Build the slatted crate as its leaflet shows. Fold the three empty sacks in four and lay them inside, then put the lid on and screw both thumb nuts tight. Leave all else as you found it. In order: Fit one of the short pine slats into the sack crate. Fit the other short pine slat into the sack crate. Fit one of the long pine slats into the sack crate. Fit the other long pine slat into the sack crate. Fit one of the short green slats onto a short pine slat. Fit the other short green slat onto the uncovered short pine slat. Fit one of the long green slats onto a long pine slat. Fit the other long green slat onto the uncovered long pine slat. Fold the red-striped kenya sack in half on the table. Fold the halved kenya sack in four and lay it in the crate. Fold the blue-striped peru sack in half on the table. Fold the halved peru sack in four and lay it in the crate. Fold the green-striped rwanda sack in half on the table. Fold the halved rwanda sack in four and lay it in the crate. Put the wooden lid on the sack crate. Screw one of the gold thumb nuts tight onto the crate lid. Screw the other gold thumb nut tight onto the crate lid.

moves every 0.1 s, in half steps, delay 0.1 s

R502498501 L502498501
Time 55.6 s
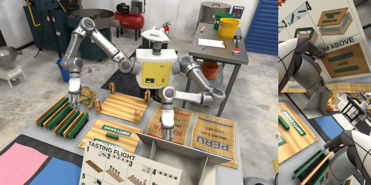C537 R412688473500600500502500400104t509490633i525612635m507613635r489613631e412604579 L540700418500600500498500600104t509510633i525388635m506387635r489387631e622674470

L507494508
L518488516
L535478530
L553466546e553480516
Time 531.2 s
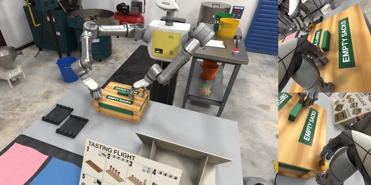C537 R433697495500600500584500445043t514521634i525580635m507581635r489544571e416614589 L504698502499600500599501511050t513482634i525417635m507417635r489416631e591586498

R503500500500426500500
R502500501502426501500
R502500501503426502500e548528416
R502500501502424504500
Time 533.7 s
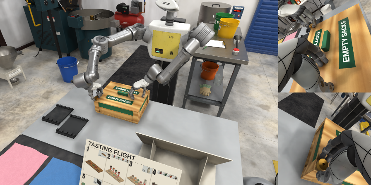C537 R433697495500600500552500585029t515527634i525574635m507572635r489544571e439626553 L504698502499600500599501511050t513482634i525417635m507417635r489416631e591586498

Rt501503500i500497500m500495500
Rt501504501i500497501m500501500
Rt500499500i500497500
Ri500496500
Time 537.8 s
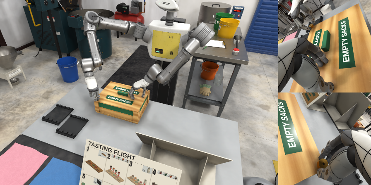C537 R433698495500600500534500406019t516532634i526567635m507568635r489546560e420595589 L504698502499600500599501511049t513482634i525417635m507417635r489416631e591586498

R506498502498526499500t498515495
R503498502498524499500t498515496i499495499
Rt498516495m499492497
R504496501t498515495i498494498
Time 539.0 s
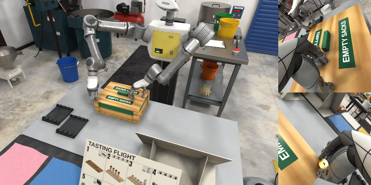C537 R433698495500600500496500400020t516532634i526568635m507569635r489547560e415606597 L504698502499600500599501511049t513482634i525417635m507417635r489416631e591586498

R503498500499556502500t498519494e503516480
R503496500500556500500t498519494
R503496500500556500500t498519494
R503498500502556501500t498519494 Lt500500501i499500500
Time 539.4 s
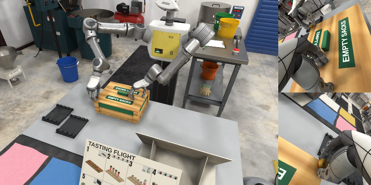C537 R433698495500600500461500408019t516533634i526567635m506568635r489547560e415609595 L505698502499600500599501511050t513482633i525417635m507417635r489416631e591586498

R502496501502556501500t498520494
R502496501502556501500t498520494e518506451
R503496500502556501500t498520493
R503496500500556503500t497517494i498493498
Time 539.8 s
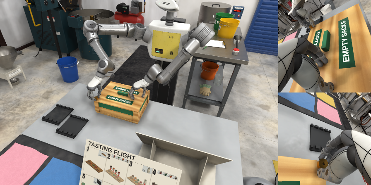C537 R433698495501600500424500435019t516533634i526567635m506568635r489547560e417611588 L505698502499600500599501511049t513482634i524417635m507417635r489416631e591586498

R502496501499556502500t498520493i498492498m500490496e525504448
R502496501500556500500t497520493
R502496501502556501500t497520494
R503496500502556501500t497518494i499493498m500491497
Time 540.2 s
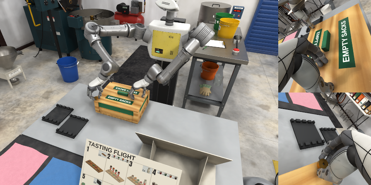C537 R433698495500600499405500470019t516532634i526567635m507568635r489547560e421612578 L504698502499600500599501511049t513482634i524417635m507417635r489416631e591586498

R502496501502554501500t497519494e528504454
R502496501502554501500t497520493
R502496501502556501500t497518494
R502496501500556500500t496514496i499496499m500493497
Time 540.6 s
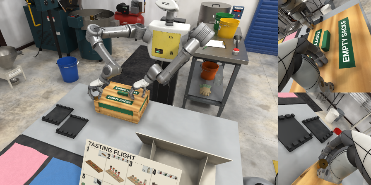C537 R433698495500600499400500510019t516532634i526567635m507568635r489547560e426613569 L504698502499600500599501511049t513482634i524417635m507417635r489416631e591586498

R502498501500556500500t496516495i499495498
R502498501501554498500t497518494i499494498m500491496
R502496501501550498500t497521493i499493498
R502496501502540501500t497521493e523510470
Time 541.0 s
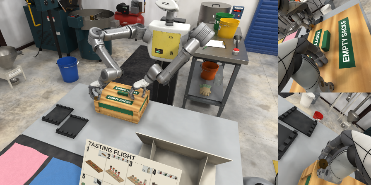C537 R433698495500600499411500545019t515532634i526567635m507568635r489547560e431616563 L504698502499600500599501511049t513482634i524417635m507417635r489416631e591586498

R502496501502528501500t496516495i499496499m499493497
Rt496514496
R503496502t496514496
Rt496515496
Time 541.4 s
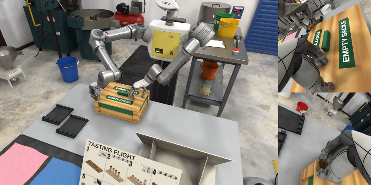C537 R433698495500600500425500566019t516532634i526567635m507568635r489547560e434617559 L505698502499600500599501511049t513482634i524417635m507417635r489416631e591586498

Rt496515496
Rt497509497i499498499m500496498 Lt500501501
Rt500501500i500499500m500499500
R502498501t500499500i500501500m500501500
Lt500501500
Rt500500499i500501500m500501500
Rt500499500i500501500m500501500
Rt499496500i500504500m500504500
Rt499492500i500509500m500508500r500498504
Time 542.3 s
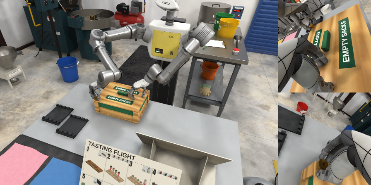C537 R433698495500600500425500566024t515529634i526569635m507570635r489547560e434617559 L504698502499600500599501511049t513482634i524417635m507417635r489416631e591586498

Rt499492500i500511500m500510500r500499505
Ri499508500m500507500r500499506
Rr500499506
hold
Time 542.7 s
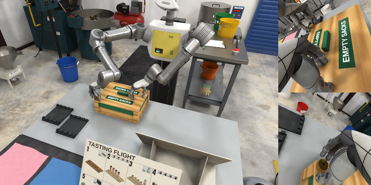C537 R433698495500600500425500566042t514521634i526580635m507580635r489546565e434617559 L504698502499600500599501511049t513482634i524417635m507417635r489416631e591586498

Rr500498504
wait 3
Lt500502500
hold
hold
R503498502499486502500
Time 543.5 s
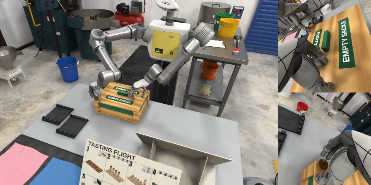C537 R433698495500600500425500566044t514520634i525581635m507581635r489543571e434618559 L504698502499600500599501511049t513482634i524417635m507417635r489416631e591586498

R503498502499468502500
R502496501500448500500
R502496501500434500500e478488528
R503498502500428500500
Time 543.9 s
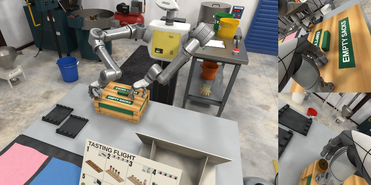C537 R433698495500600500416500554044t514520634i525581635m507581635r489543571e431616562 L504698502499600500599501511050t513482634i524417635m507417635r489416631e591586498

R503498502498426499500
R502498501498426499500e470486548
R502498501500426500500
R502498501500426500500
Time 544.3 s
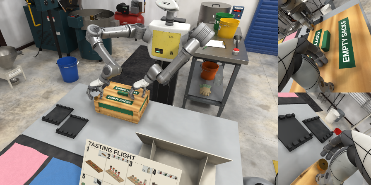C537 R433698495500600500400500497044t514520634i525581635m507581635r489543571e425613572 L504698502499600500599501511050t513482634i524417635m507417635r489416631e591586498

R502498501498426499500
R502498501498426499500e473496555
R502498501498428499500
R502498501498426499500 Lt500501500
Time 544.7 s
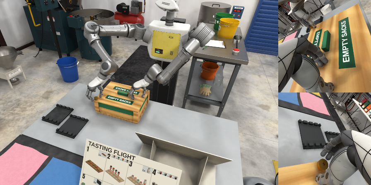C537 R433697495499600501416500446044t514520634i525581635m507581635r489543571e419611584 L504698502499600500599501511050t513482634i524417635m507417635r489416631e591586498

R500500503498426499500e481494554
R500498503498426499500
R500498500498426499500
R500496500500426497500
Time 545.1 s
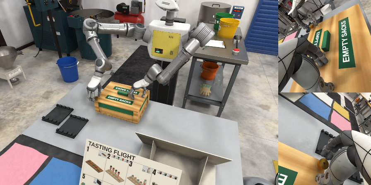C537 R433698495499600501450500413044t514520634i525581635m507581635r489543571e415610594 L504698502499600500599501511050t513482634i524417635m507417635r489416631e591586498

R500498500500430497500e507468498
R500496500498442499500
R501496498498456499500
R502498501501462498500
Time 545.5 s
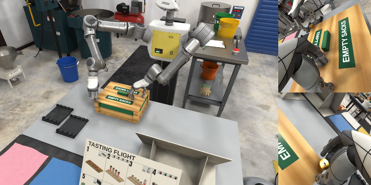C537 R433698495500600500505500400044t514520634i525581635m507581635r489543571e415604596 L504698502499600500599501511050t513482634i524417635m507417635r489416631e591586498

R500498500500464500500e535442449 Lt500501501
R498494499499468502500
R503498500499472502500e504506485
R509498502502472501500
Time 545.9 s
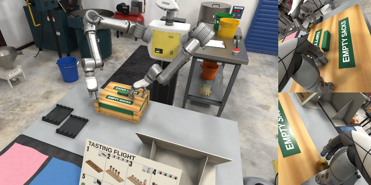C537 R432697495500600499530499405044t514520634i525581635m507581635r489543571e421594589 L505698502499600500599501511049t513482634i524417635m507417635r489416631e591586498

R504500505503470500500
R502498504502470501500
R503498502502456501500 Lt500501500
R504496501500438500500e495564481
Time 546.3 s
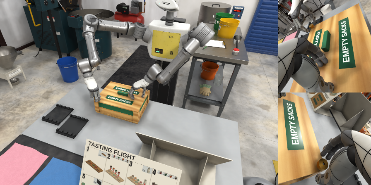C537 R433698495500600500550500413044t514520634i525581635m507581635r489543571e417603592 L504698502499600499599501511050t513482634i524417635m507417635r489416631e591586498

R504498501501428498500
R503498500500426500500
R503500500500426500500e521548433
R502500501500426500500
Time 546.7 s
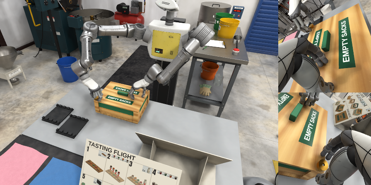C537 R433697495500600499584500446044t514520634i525581635m507581635r489543571e417615587 L504698502499600500599501511049t513482634i524417635m507417635r489416631e591586498

R503498500502424501500
R502498501503424502500
R502500501503426502500e551526415 Lt500501500
R503500502502426501500
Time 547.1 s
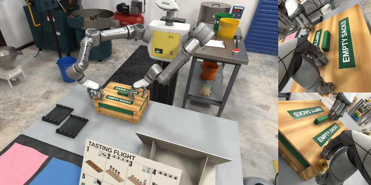C537 R433697495501600499600499498044t514520634i525581635m507581635r489543571e423622574 L504698502499600500599501511050t513482634i524417635m507417635r489416631e591586498

R502500501500426503500
R502500501502426504500
R502498501502424504500e559512434
R503498502502426504500
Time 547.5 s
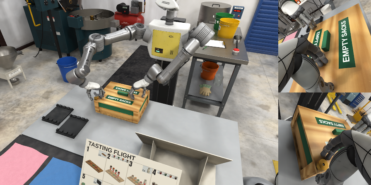C537 R433698495502600499587499549044t514520634i525581635m507581635r489543571e432626561 L504698502499600500599501511049t513482634i524417635m507417635r489416631e591586498

R502496501501438506500
R502496501501452506500
R502498501502472504500
R502498501
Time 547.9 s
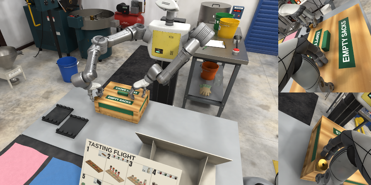C537 R433697495501600499556500583044t514520634i525581635m507581635r489543571e438627554 L504698502499600500599501511049t513482634i524417635m507417635r489416631e591586498

hold
hold
Rt500501500i500499500m500499500
Rt501505500i500496500m500495500
Ri500495500
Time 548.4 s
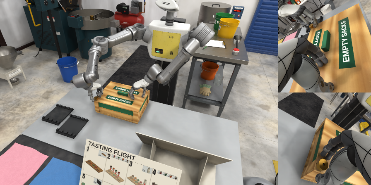C537 R433697495500600500553500585044t514521634i525581635m507581635r489543571e439627553 L504698502499600500599501511050t513482634i524417635m507417635r489416631e591586498

Rt501505500i500495500m500495500
Rt501504500i500495500m500495500
Rt501504500i500495500m500495500
Rt501504500i500495500m500495500
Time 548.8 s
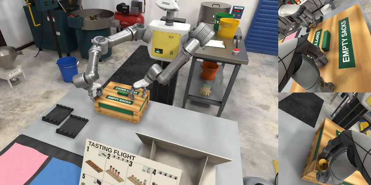C537 R433697495500600500553500585032t515526634i525575635m507574635r489543571e439627553 L504698502499600500599501511050t513482634i524417635m507417635r489416631e591586498

Rt501504500i500495500m500495500
Rt501504500i500495500m500495500
Rt500499500i500495500m500495500
Rt500501500i500499500m500499500
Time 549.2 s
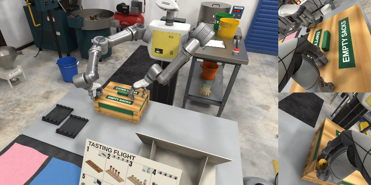C537 R433697495500600500553500585022t515530634i525569636m507569636r489543571e439627553 L504698502499600500599501511050t513482634i524417635m507417635r489416631e591586498

Rt501510498i499496499m500496498r500500499
Rt502518495i499493497m499493496r500500497
Rt502521493i499491496m499490495
Rt502520494i499491497r500500497
Rt502520494i498490497m500489496r500500497
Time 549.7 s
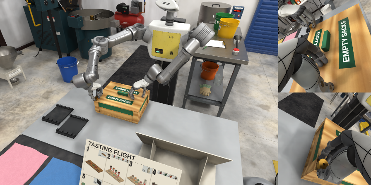C537 R433698495500600500553500585019t515532634i526567635m506568635r489543569e439627553 L504698502499600500599501511050t513482634i524417635m507417635r489416631e591586498

Rt502520494r500500497
Rt502520494r500500497
Rt502520494r500501497
Rt502520494r500501497
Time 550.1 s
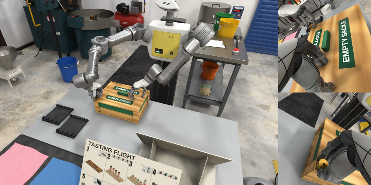C537 R433698495500600500553500585019t515532634i525567635m507567635r489543565e439627553 L504698502499600500599501511050t513482634i524417635m507417635r489416631e591586498

R503498502500508500500t501520494r500501497
R503498502500520500500t501520494r500501498 Lt500500501
R503498502499536502500t501520494e496498505 Le503516492
R503498502499548502500t501520494r500502499
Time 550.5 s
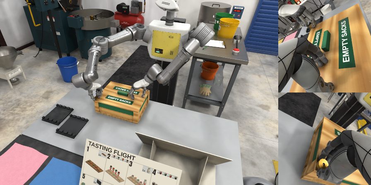C537 R433698495500600500556500583019t515532634i525567635m507567635r489544562e439627554 L504698502499600500599501511050t513482634i524417635m507417635r489416631e591586498

R503498502500554500500t501520494
R503498502498556499500t501520494
R503498502498556499500t501520494 Lt500501500
R503496502500556500500t501520494e473492532 Le503516492
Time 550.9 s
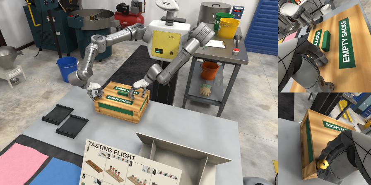C537 R433698495500600500581500559019t515531634i525567635m507567635r489546560e434626559 L504698502499600500599501511049t513482635i524417635m507417635r489416631e591586498

R503496502500556500500t501520494m499490496
R503498502498556499500t501520494
R503498502498554499500t501520494
R502496501498554499500t501520494e474484540 Lt500501499
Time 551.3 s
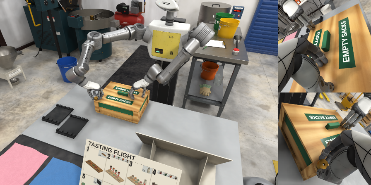C537 R433698495499600500599500516019t515531634i525567635m506567635r489546560e426624568 L504698502499600500599501511049t513482634i524417635m507417635r489416631e591586498

R503498500498556499500t501520494
R504498501498556499500t501520494
R503496502500556500500t501520494
R503498502500554500500t501520494 Li501500500
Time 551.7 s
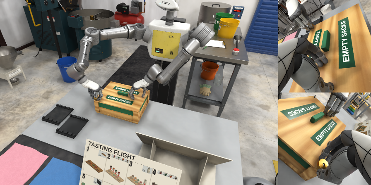C537 R433698495500600500597500476019t515531634i525567635m506567635r489546560e420620579 L504698502499600500599501511050t513482633i524417635m507417635r489416631e591586498

R503498502497554500500t501520494e485474536 Lt500500501
R503496502497556500500t501520494
R502496501500556500500t501520494
R502498501500556500500t501520494
